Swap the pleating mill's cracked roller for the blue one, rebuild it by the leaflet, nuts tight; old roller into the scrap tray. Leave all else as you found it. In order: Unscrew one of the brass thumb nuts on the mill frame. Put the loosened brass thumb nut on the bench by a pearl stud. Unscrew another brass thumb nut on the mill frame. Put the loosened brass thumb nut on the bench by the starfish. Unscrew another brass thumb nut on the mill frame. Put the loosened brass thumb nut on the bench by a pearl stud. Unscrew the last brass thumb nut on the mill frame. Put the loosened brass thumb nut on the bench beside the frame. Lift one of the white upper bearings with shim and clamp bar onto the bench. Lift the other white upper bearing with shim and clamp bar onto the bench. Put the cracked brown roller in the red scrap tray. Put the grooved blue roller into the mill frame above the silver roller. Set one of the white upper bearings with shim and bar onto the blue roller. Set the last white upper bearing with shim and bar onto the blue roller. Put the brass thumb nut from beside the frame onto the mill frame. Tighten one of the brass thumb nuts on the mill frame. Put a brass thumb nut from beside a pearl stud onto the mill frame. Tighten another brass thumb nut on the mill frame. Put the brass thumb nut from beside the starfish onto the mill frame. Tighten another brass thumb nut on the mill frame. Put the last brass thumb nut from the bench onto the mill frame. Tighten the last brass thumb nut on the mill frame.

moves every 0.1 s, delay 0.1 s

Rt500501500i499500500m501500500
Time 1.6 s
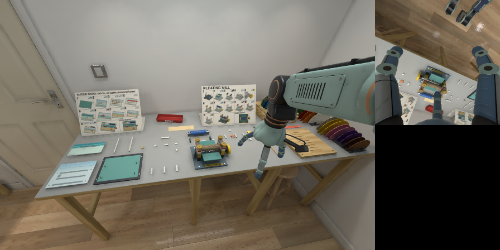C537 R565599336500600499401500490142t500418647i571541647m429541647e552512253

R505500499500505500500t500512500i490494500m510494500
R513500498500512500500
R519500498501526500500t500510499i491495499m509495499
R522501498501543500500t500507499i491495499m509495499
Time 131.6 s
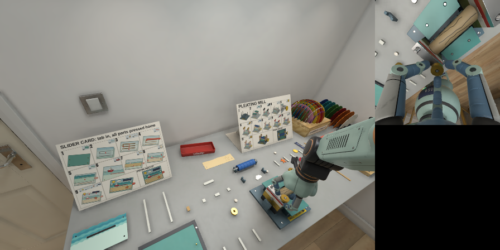C537 R593635316500600500557500418036t500474646i523513646m477513646e558514260

R500500500500512500500
hold
hold
Rt500505500i495497500m505498500
R500500500500499500500t500502500i498499500m501499500
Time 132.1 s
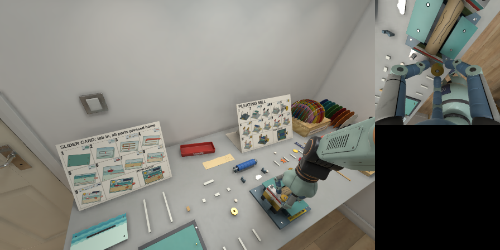C537 R593635316500600500539500408036t500474646i522513646m477513646e558514260

R500500500500498500500t500505498i492496497m508496497
R500500500500498500500t500504500i496498500m504498500
R500500500500495500500t500503501
R500500500500491500500t500499501i503501501m497501501
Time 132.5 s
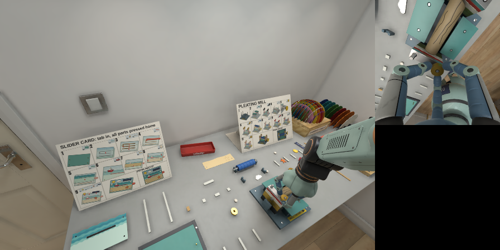C537 R593635316500600500541500409025t500479645i517510645m482511645e558514260

R500500500500481500500t500503498i494496497m506497497
R500500500500471500500t500509495i487492493m513493493
R500500500500460499500t500513494i482490491m518490491
R500500500500451499500t500509497i488492494m512493495
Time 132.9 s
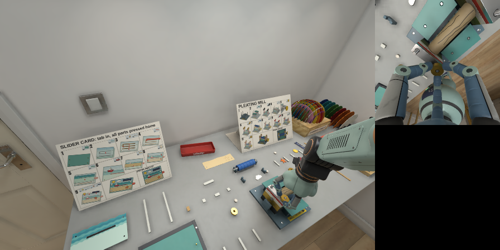C537 R593635315500600500570500429022t500481645i516510646m484509645e558514260

R499500500500449500500t500510496i487491493m513493494
R500500500499447500500t500512495i485489491m515492492
R500500500499447499500t500513494i483488490m517490491
R499500500500446499500
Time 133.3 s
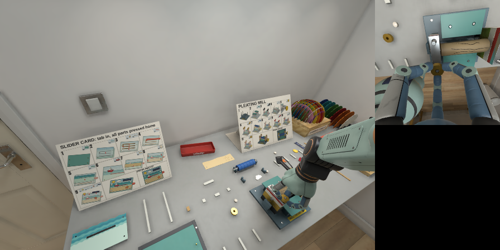C537 R593635316500600500599500488021t500481645i515510646m484509645e558514260

R500500500500447500500
R500500500500448500500i484488490
R500500500500447500500
R500500500500447499500
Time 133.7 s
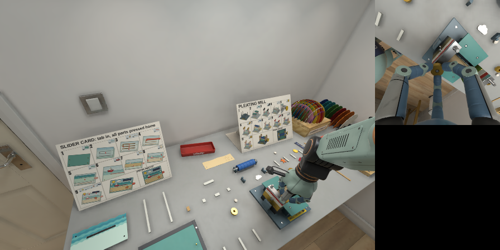C537 R593634316500600501578500563021t500481645i515510646m484509645e558514260

R500500500499447499500
R500500500499447499500
R500500500500447500500
R500500499500447500500
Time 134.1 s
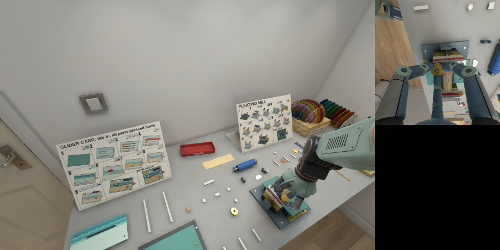C537 R593634316500600500510500599021t500481645i515510646m484509645e558514260

R500501500500447500500
R500501500500447499500i484487490m516490491
R501500500500446499500
R501500500499447499500
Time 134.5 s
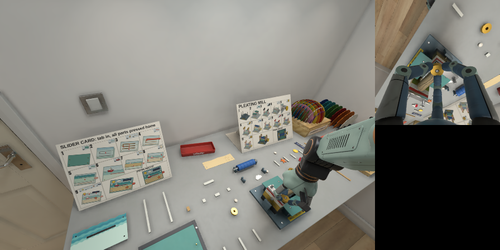C537 R592634316500600501429500570021t500481645i515509646m484509645e558514260

R501501500499447499500
R501501500500447500500
R501500500500448500500
R501501500500448499500
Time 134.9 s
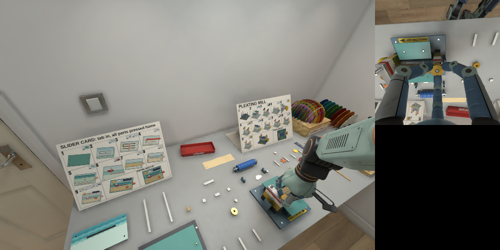C537 R592634316500600500400500507021t500481645i515509646m484509645e558514260

R500501500500447499500
R500500500500450500500
R501499501500469500500
R501498501500489500500
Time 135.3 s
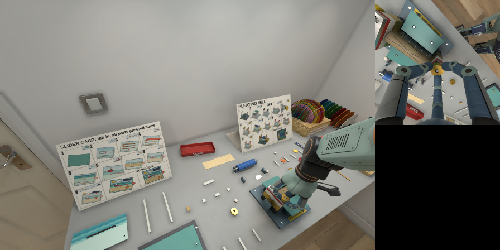C537 R592634316500600500427500432021t500481645i516509646m485509645e558514260

R500496500
R500494500i484487490m515489491
Rt500511495i487489492m512490493
Rt500509496i489491494m509492495
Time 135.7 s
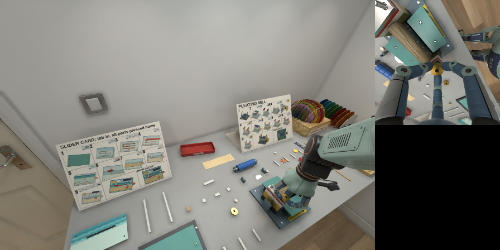C537 R592633315500600500430500429021t500481646i516508646m485509645e558514259

hold
hold
R500492501500501500500
R499484502500504500500
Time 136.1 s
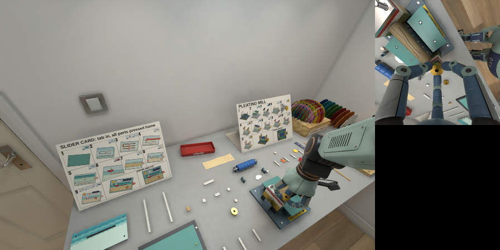C537 R592633315500600500430500429021t500480646i516508646m484509645e558514259

R493482505500520500500t500511495i488491493m510492494
R487486509500538500500t500510496i489491494m509493495
R483491511500548500500t500511495i488491493m510492494
R483495511500552501500t500512494i486490492m512491493
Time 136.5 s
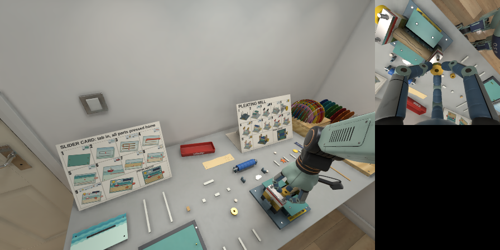C537 R589626318500600500408501461021t500480646i516508646m484509645e555513255

R483498511500554501500t500514494i485489491m514490492
R483499511501555501500t500515493i484489490
R482499512501555501500
R483499512500555501500
